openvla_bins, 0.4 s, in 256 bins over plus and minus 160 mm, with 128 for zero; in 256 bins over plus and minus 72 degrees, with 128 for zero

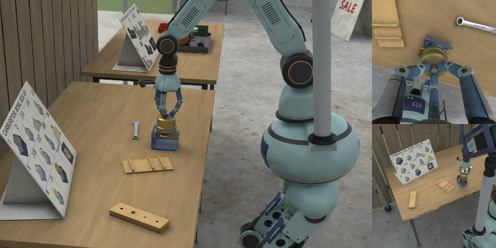R -69 -40 1977, -3 92 39, 25 -37 89, 19, tips 0 -18 146, 15 9 146, -15 9 146. Base. Camera 852, 4 -92 -38

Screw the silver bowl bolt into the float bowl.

128 129 128 131 57 98 35 128 128 128 128 128 128 128 128 128 128 128 128
